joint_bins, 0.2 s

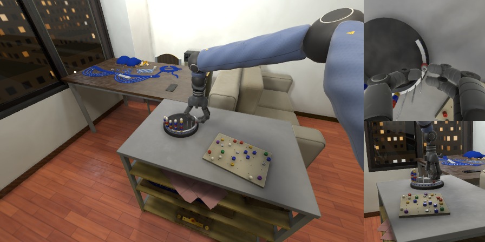R joints 108 13 -119 83 -68 19 -105, 869 -16 61, 1 -1 -100, -10 -99 1, 9, tips 0 -17 159, 15 16 160, -15 13 159. Torso joints 554. Base. Camera 144 5 622, 78 7 -62, 9 -100 0

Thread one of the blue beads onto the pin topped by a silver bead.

133 130 130 131 125 131 128 31 128 127 128 128 129 128 128 130 128 128 128 128 128
